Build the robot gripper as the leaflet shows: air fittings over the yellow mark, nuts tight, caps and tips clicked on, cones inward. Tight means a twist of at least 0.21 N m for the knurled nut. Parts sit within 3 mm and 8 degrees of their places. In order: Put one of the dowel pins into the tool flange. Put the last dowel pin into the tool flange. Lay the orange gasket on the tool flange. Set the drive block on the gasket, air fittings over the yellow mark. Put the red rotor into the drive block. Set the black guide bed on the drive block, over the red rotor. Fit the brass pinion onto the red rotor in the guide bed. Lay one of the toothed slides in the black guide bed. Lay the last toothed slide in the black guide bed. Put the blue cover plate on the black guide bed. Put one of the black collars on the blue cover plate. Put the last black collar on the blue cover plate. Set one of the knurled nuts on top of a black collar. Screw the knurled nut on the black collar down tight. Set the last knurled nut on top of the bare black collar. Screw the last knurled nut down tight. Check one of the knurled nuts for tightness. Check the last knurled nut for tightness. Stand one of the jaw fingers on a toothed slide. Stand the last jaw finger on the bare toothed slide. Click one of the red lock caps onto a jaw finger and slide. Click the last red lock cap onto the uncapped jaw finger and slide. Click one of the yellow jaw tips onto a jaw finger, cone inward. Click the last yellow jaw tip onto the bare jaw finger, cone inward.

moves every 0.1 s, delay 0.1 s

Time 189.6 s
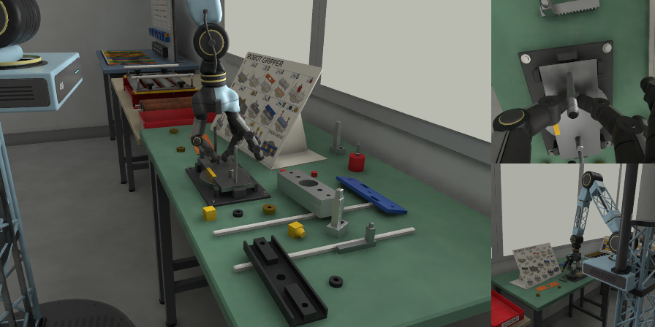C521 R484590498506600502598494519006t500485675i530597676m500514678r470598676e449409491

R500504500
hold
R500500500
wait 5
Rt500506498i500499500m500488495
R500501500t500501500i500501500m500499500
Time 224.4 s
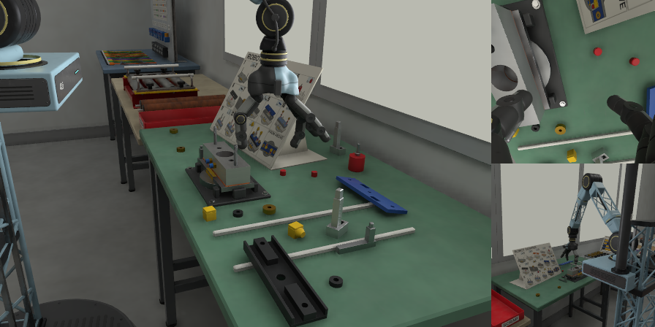C521 R520576486500600500600500508098t500434676i530619662m500555678r470625657e452413490

R538500502500510500500t500509500m500489500
R538500503500510499500t500509500m500489500
R537500506500510499500t500509500m500488500
R536500511500510499500t500509500m500488500
R535500517500510499500t500509500m500488500
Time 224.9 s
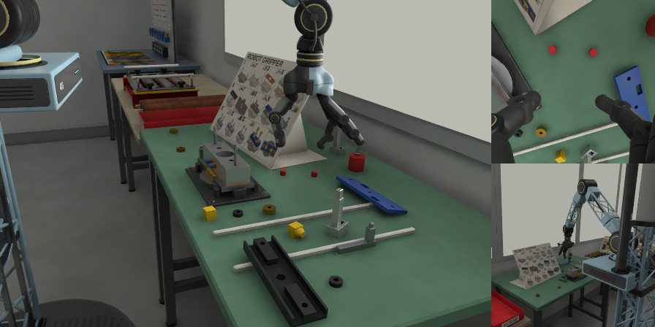C521 R540576489500600500599500490068t500446676i530619662m500537678r470625657e461422494

R533500519500510499500t500510500m500488500
R532499521500510500500t500511500m500489500
R532500522500510500500t500512500m500495500
R533500523500510499500t500512500m500496500
R533500523500510499500t500512500
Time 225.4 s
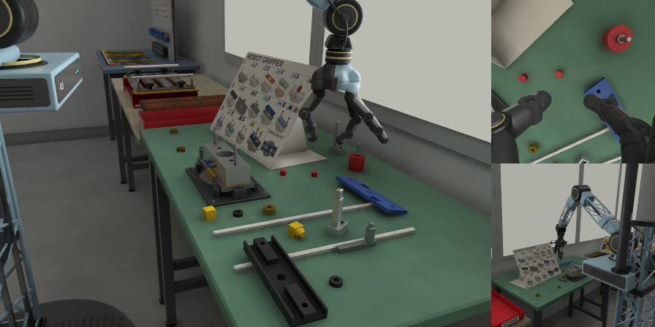C521 R557576500500600500596500471040t500461676i530619662m500524678r470625657e469432502

R532500522500510499500t500512499
R531501522500510500500t500502499m500498499
R528502519500509500500t500506498i500504497m500489497r500497503
R525503517500507499500t500502500i500506495m500500501r500500501
R520503514500506499500t500504500m500503501
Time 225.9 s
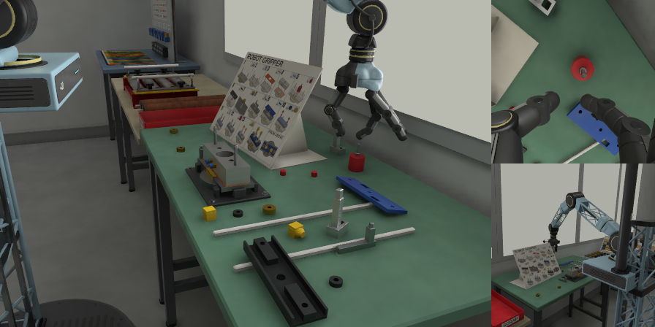C521 R573577510499600500590501456023t500471675i530622660m500517677r470624658e475445509

R515503510500505499500t500503501m500505501r500501499
R508503505t500502500i500501499m500497499
R504502502t500506498i500497503m500488496r500495504
Rt500502500i500500499m500501500r500501500
Ri500501499
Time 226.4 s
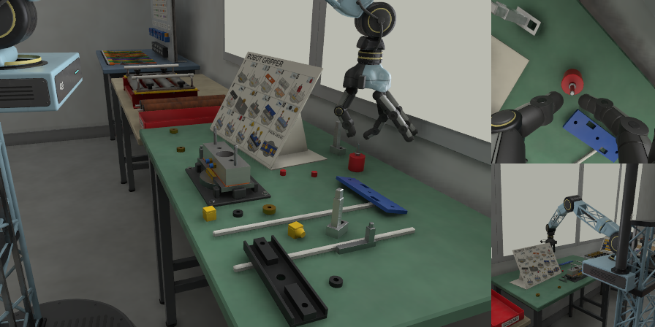C521 R577578513500600500588500452016t500476675i530622659m500515676r470622659e478450511

R500501500
R500500500
R500500500
R499502500
R499506499
R498513499
